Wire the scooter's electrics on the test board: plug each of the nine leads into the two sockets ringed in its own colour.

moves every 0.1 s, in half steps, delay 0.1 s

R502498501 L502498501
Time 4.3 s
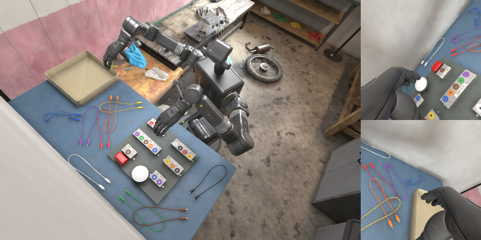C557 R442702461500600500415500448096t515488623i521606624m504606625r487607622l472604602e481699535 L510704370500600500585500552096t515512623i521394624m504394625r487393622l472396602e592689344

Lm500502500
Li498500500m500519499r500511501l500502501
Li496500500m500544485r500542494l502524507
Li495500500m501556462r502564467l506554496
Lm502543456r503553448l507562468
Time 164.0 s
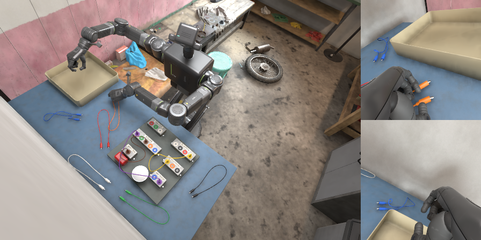C557 R381729466493590458441462428011t518529606i517565608m506543574r490540566l478539560e429721570 L434771456493592538598500519010t517471606i518435608m506457574r490460566l478461560e527722396

L504514501
L504506501
L506504500
L506504500
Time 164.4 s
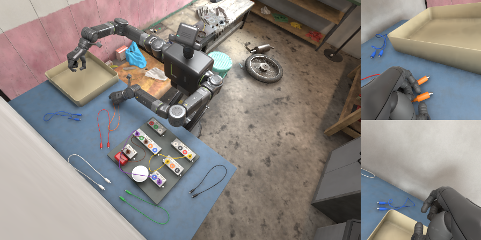C557 R381729466493590458441462428011t518529606i517565608m506543574r490540566l478539560e429721570 L434775456492592539598500519010t517471606i518435608m506457574r490460566l478461560e527724396

L506506500
L504506501
hold
hold
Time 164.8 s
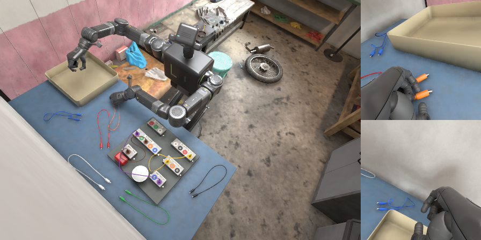C557 R381729466493590458441462428011t518529606i517565608m506543574r490540566l478539560e429721570 L435776456492592538598500519010t517471606i518435608m506457574r490460566l478461560e527725395

hold
hold
L504500501
hold
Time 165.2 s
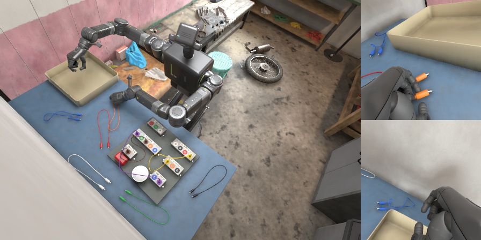C557 R381729466493590458441462428011t518529606i517565608m506543574r490540566l478539560e429721570 L435777456492592538598500520010t517471606i518435608m506457574r490460566l478461560e527725395

L502500499
L502500499
hold
hold
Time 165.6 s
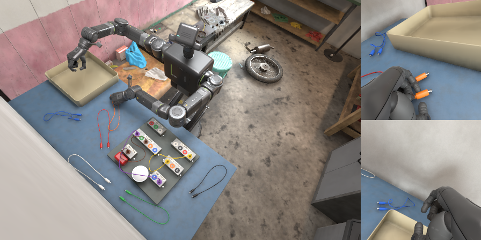C557 R381729466493590458441462428011t518529606i517565608m506543574r490540566l478539560e429721570 L435777456492592538598500519010t518471606i518435608m506457574r490460566l478461560e527725395

hold
L502498499t500495500i500505500
L502496499
hold
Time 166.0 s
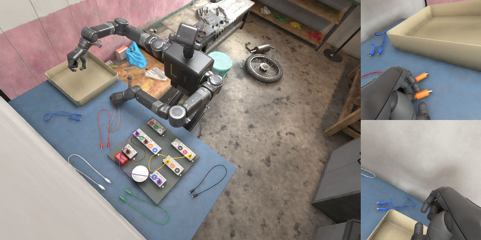C557 R381729466493590458441462428011t518529606i517565608m506543574r490540566l478539560e429721570 L435777456493592539598500519010t518471606i518435608m506457574r490460566l478461560e527725395

L502496501i501505500
Li501505500
Lt500499500i501505500
L502490501t500502500i500501500
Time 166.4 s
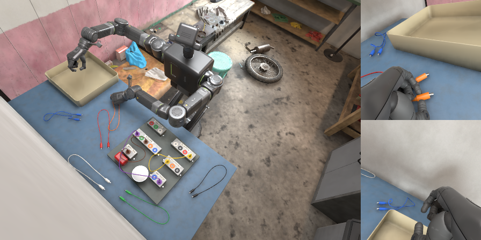C557 R381729466493590458441462428011t518529606i517565608m506543574r490540566l478539560e429721570 L435777456492592538598500520002t518466606i518441608m506457574r490460566l478461560e527725395

L502484499t500498498i500503498m500500499r500500499l501500499
L504472499498500501500t501493496i501506496m500500497r500500497l501500497
L503460495496502501500t501490495i501508495e498470501
L499440482488506503500t501492496m500500497r500500497e500454500
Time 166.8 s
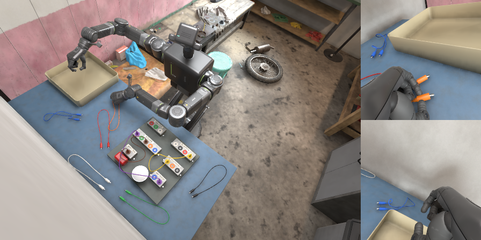C557 R381729466493590458441462428011t518529606i517565608m506543574r490540566l478539560e429721570 L435774456492592538598500520001t517466605i519443607m506457573r490460565l479461559e527724395

L495428466483508505500t501490496i502509496m500500497r500500497l501500497e504446499
L489420447479510506500m500500497
L488422433477512506500m500500497r500500497
L487424423475512507500m500500497r500500497l500500498
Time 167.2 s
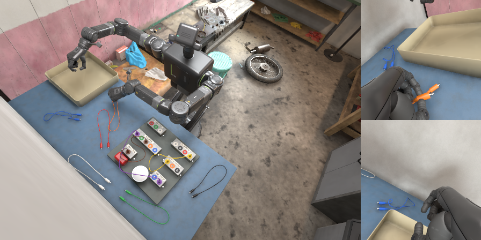C557 R381729466493590458441462428011t518529606i517565608m506543574r490540566l478539560e429721570 L433760449491596528599505514000t518465606i519444607m506457569r490460561l479461555e528713394

L486426421475512507500
L487426423475510507500m500500497r500499497l500499498
L485424423475510507500e507462504
L485424423475512507500e506464507
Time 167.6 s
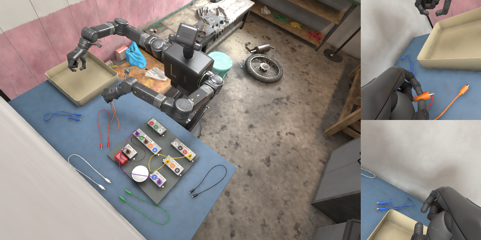C557 R381729466493590458441462428011t518529606i517565608m506543574r490540566l478539560e429721570 L430745432489599511599511504000t518465606i520444608m506457566r490460559l479461553e532706393

L487426423475512507500m500499498r500499499l500499499
L487426423475510507500
L489428422475510507500
L489426424473512508500m500499499r499499499l500499499
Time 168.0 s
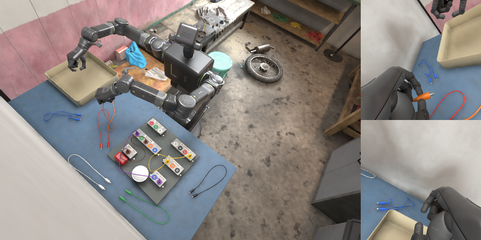C557 R381729466493590458441462428011t518529606i517565608m506543574r490540566l478539560e429721571 L426729414485599494599515494000t518465606i520444608m506456564r490459557l479459552e533699394

L493422429473512508500
L507412450475512507500
L521402469473512508500e511456511
L534396486473512508500e521448509
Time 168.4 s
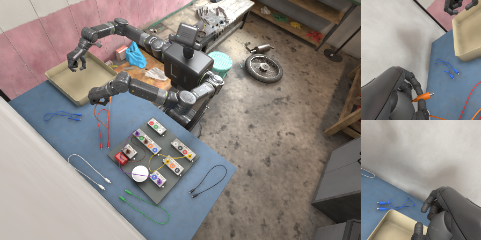C557 R381729466493590458441462428011t518529606i517565608m506543574r490540566l478539560e429721571 L425713399479595478597517482001t518465606i520444608m506455563r490458556l478458551e532694397

L541396499475512507500e527444509
L544396502475512507500
L544396502475510507500
L542398503475510507500
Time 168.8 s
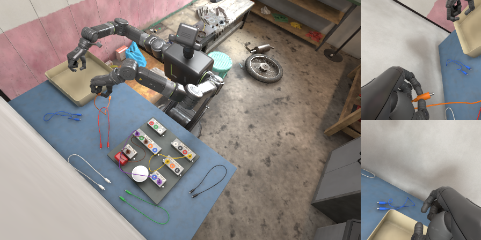C557 R381729466493590458441462428011t518529606i517565608m506543574r490540566l478539560e429721571 L432691397471588462594517470001t518465606i520444608m506455563r490458556l478458551e539683398

L542398503475510507500
L542398503477512506500
L544398502476512505500e520456526
L544398500474512505500e518456528
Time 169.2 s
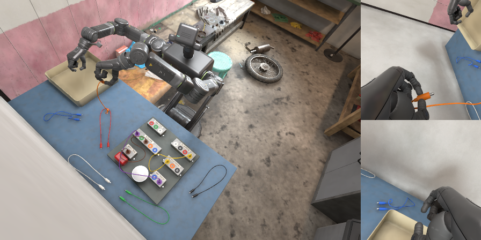C557 R381729466493590458441462428011t518529606i517565608m506543574r490540566l478539560e429721571 L440669397464578449590515460001t518465606i520444608m506455563r490458556l478458551e544674401

L542398501475510507500e515460531
L540404501477510506500e511464532
L538412502479510506500
L534424501483508505500
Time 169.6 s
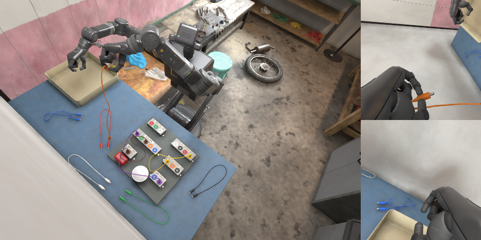C557 R381729466493590458441462428011t518529606i517565608m506543574r490540566l478539560e429721570 L448648397457567439586511450001t518465606i520444608m506455563r490458556l478458551e547665407

L527440501487506504500
L519458501490504503500
L513474501
L508486500
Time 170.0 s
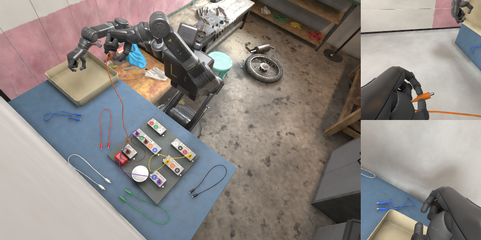C557 R381729466493590458441462428011t518529606i517565608m506543574r490540566l478539560e429721570 L453635397452559435583507445001t518465606i520444608m506455563r490458556l478458551e548661412

hold
L504498501
hold
Lt502490495r500499500
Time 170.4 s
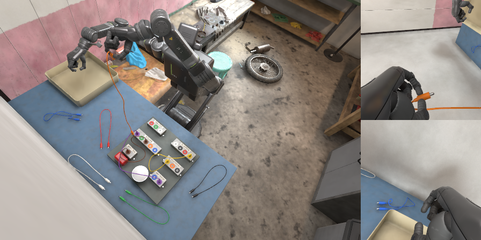C557 R381729466493590458441462428011t518529606i517565608m506543574r490540566l478539560e429721570 L453633397452559435583507445001t518465606i520444608m506455563r490458556l478458551e548660413

hold
hold
L506498500
hold
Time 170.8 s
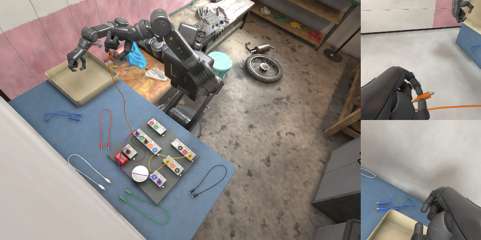C557 R381729466493590458441462428011t518529606i517565608m506543574r490540566l478539560e429721570 L453633397452559435583507445001t519465606i520444608m506455563r490457556l478458551e548660413

hold
hold
hold
hold
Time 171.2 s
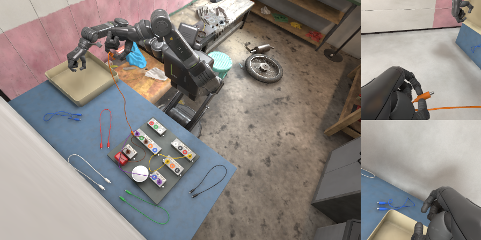C557 R381729466493590458441462428011t518529606i517565608m506543574r490540566l478539560e429721570 L453633397452559435583507445001t519465606i520443608m506455563r490457556l478458551e548660413

hold
hold
hold
L503498503
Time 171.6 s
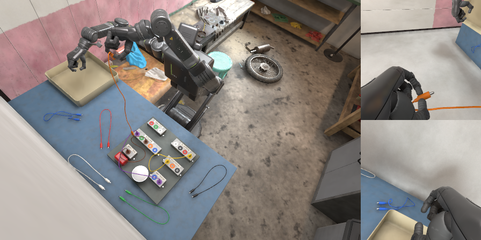C557 R381729466493590458441462428011t518529606i517565608m506543574r490540566l478539560e429721570 L453633397452559435583507445001t519465606i520443608m506455563r490457556l478458551e548660413

L502500516t501491496
L503504532498498501500t501492496
L500508554498494501500i500508495
L498510573500492500500i500508496
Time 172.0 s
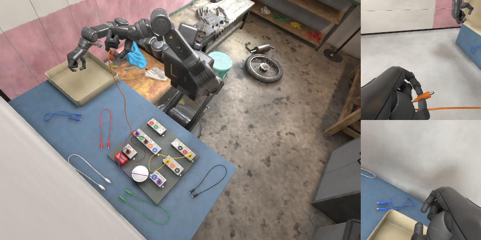C557 R381729466493590458441462428011t518529606i517565608m506543574r490540566l478539560e429721570 L453634401452558434583507445001t519465606i520444608m506455563r490457556l478458551e549660413

L495512595500490500500e500480531
L495516607500486500500e498476544
L494518614500486500500t500493496i501507496e498472559
L495522609501486502500e498470567
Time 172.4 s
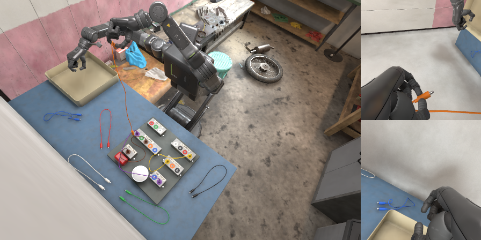C557 R381728466493590458441462428011t518529606i517565608m506543574r490540566l478539560e429721571 L451637419457558431587507452001t519465606i518444608m506455563r490457556l478458551e549656418

L497544592501484502500
L500570566502482499500
L505588526502482499500
L513598488500484500500
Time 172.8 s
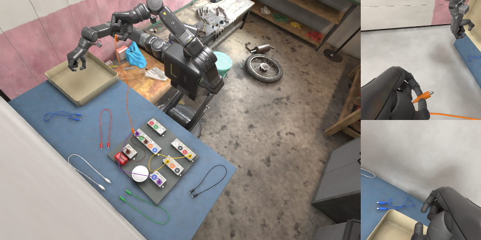C557 R381729466493590458441462429011t518529606i517565608m506543574r490540566l478539560e429721570 L450646438466558426592507463001t519465606i518444608m506455563r490457556l478458551e549652428

L526592453500486500500
L538576433502486499500
L542568426502484499500
L543568424500484500500
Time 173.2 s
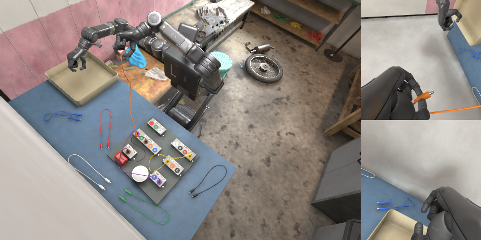C557 R381729466493590458441462428011t518529606i517565608m506543574r490540566l478539560e429721570 L455666431474558423596507473001t519465606i518444608m506455563r490457556l478458551e554655418

L543568424500486500500
L543566424500486500500e539518454
L543566422502484499500e538518458
L544566421502484499500e536522459
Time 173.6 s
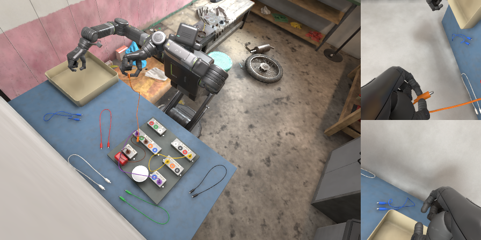C557 R381729466493590458441462428011t518529606i517565608m506543574r490540566l478539560e429721570 L464681414482558420598508484001t519465606i518444608m506455563r490457556l478458551e563659406

L545566423500484500500
L545566423500486500500
L541564424500486500500
L543566422499484498500
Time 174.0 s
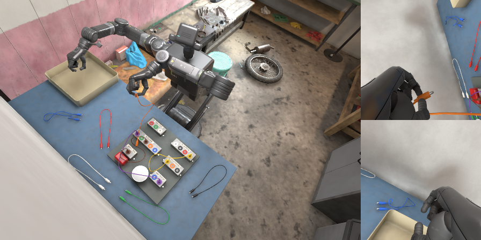C557 R381729466493590458441462428011t518529606i517565608m506543574r490540566l478539560e429721570 L473695398491558419600508495001t519465606i518444608m506455563r490457556l478458551e571665397

L543566422499484498500e531530469
L543566424500486500500e533532470
L545566423500486500500t499493497e533538468
L545566423500484500500e531542469
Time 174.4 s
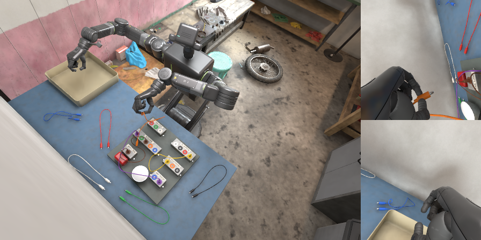C557 R381729466493590458441462428011t518529606i517565608m506543574r490540566l478539560e429721570 L482709381500558419600507506001t519465606i518444608m506455563r490457556l478458551e578672389

L541570424500484500500e525544470
L537576432500484500500e517544472
L528586451500484500500e495544476
L515598473500486500500e476542480
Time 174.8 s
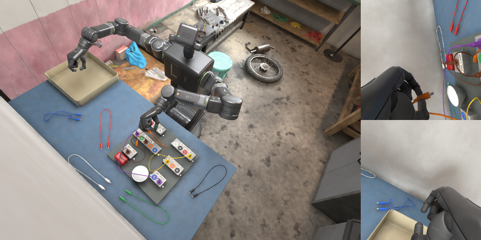C557 R381729466493590458441462428011t518529606i517565608m506543574r490540566l478539560e429721571 L490723367508559419599507515001t518465606i518444608m506455563r490457556l478458551e584681383

L506592490498488501500e464538483
L503576497498490501500e463534487
L502552501500494500500e473522493
L502534499500496500500
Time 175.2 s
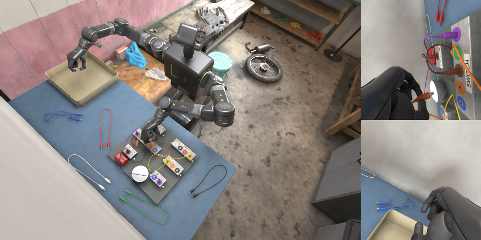C557 R381729466493590458441462429011t518529606i517565608m506543574r490540566l478539560e429721571 L493744362517558420596507526001t518465606i518444608m506455563r490457556l478458551e578689379

L502516499
hold
hold
hold
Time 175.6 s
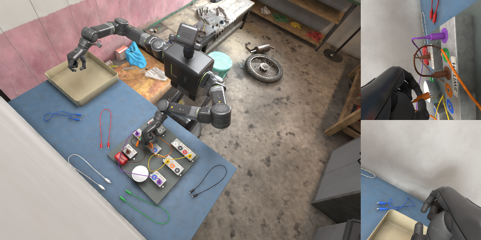C557 R381729466493590458441462428011t518529606i517565608m506543574r490540566l478539560e429721571 L493749362519558421596507528001t518465606i518444608m506455563r490457556l478458551e576692379

hold
L507510502
L509524504
L507528502
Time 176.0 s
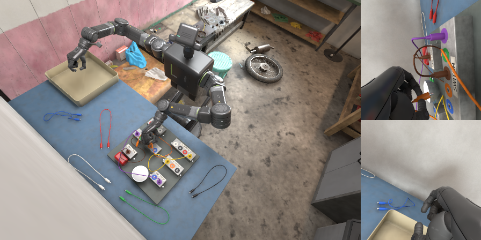C557 R381729466493590458441462428011t518529606i517565608m506543574r490540566l478539560e429721571 L493750362518558421596507528001t518465606i518444608m506455563r490457556l478458551e576692378

L504522501
L502516501
L502510501t501492496i502508496
L504508499
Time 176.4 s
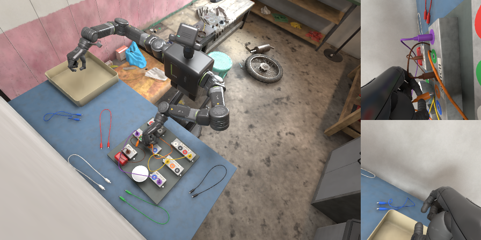C557 R381729466493590458441462428011t518529606i517565608m506543574r490540566l478539560e429721571 L494755362518558421596507527001t518465606i518444608m506455563r490457556l478458551e574695377

L504506501
L504504505
L501502510
L499502513
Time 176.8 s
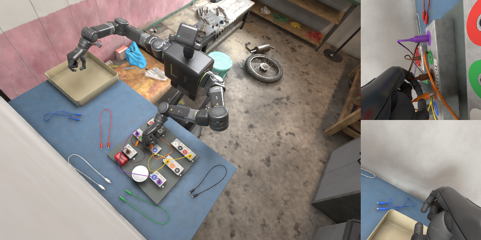C557 R381729466493590458441462428011t518529606i517565608m506543574r490540566l478539560e429721571 L494756363519558421596507528001t518465606i520444608m506455563r490457556l478458551e574696377

L500500515
L502500508
L502502501
hold
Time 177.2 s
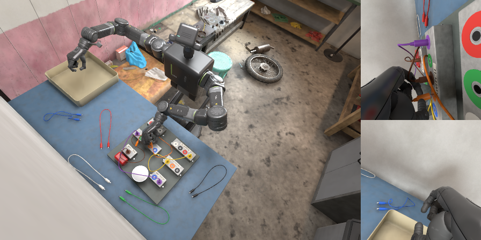C557 R381729466493590458441462428011t518529606i517565608m506543574r490540566l478539560e429721570 L493757365519558421596507528001t518465606i520443608m506455563r490457556l478458551e572696377

hold
hold
hold
Lt501489495i501511494m500500501l500500501
L504504499t502481489i503519487m500501502r500500501
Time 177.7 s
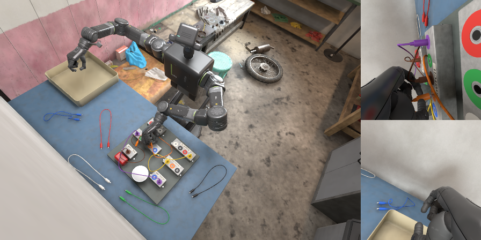C557 R381729466493590458441462428011t518529606i517565608m506543574r490540566l478539560e429721571 L493757365518558421596507528001t518465606i520443608m506455563r490457556l478458551e572696377

L504508501t504473481i505525479
L502510501t505473480m501500500e494502502
L503514503i506526478m500499499r500500499e490500501
L503520503l501500499
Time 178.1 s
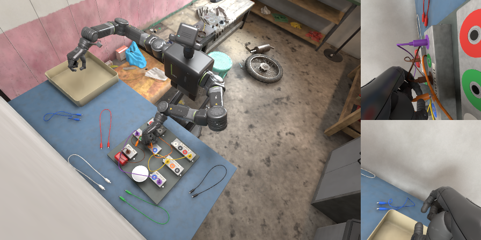C557 R381729466493590458441462428011t518529606i517565608m506543574r490540566l478539560e429721570 L493757365518558421596508528000t516464606i518443609m507456564r490457557l478458552e572696377

L503524503t506474481
L503528503
L503526503
L505528503
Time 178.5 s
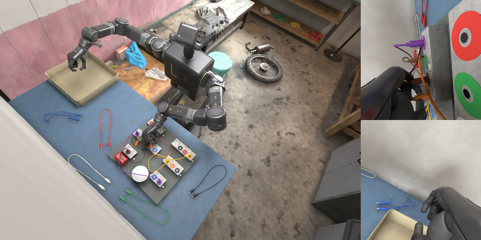C557 R381729466493590458441462428011t518529606i517565608m506543574r490540566l478539560e429721570 L493759365518558420596508528000t514463605i518443609m506455563r490457556l478458551e571697377

hold
hold
L505512503
L505506503
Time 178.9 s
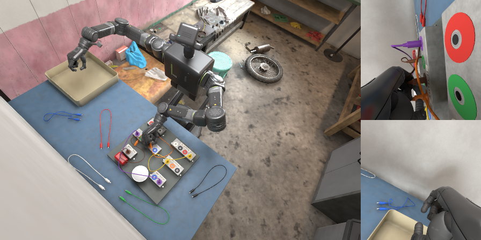C557 R381728466493590458441462429011t518529606i517565608m506543574r490540566l478539560e429721570 L493760365518558420596509528000t514463605i518442609m506455563r490457556l478458551e571698377

L504498501
L505490503
L503490503
L503492503
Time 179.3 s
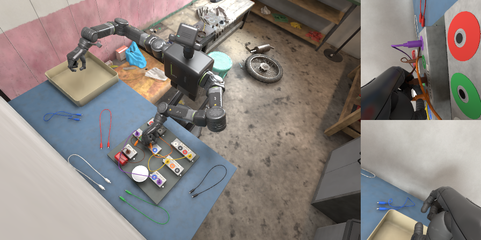C557 R381729466493590458441462428011t518529606i517565608m506543574r490540566l478539560e429721570 L493760365518558421596507528000t515463606i518443609m506455563r490457556l478458551e571697377

Lt506473479i507528477m500500499
hold
hold
hold
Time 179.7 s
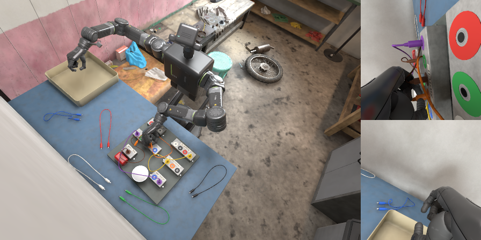C557 R381728466493590458441462428011t518529606i517565608m506543574r490540566l478539560e429721571 L493759365519558421596507528000t516463606i518442609m506455563r490457556l478458551e571697377

hold
hold
L502498501
hold
hold
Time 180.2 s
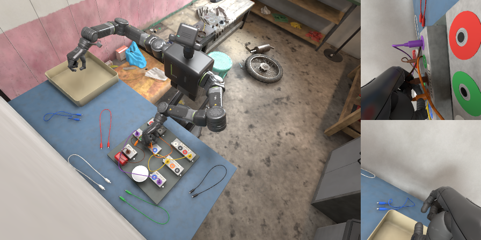C557 R381728466493590458441462428011t518529606i517565608m506543574r490540566l478539560e429721571 L493759365519558421596507528000t516463606i518442609m506455562r490457556l478458551e571697377

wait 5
Li507528477
Lt505476483i506525480m500501501r500500501l500500501
Lt503488493i503513491m500501505r500501504l501502502
Lt502503499i500497497m500501507r500502508l501503505
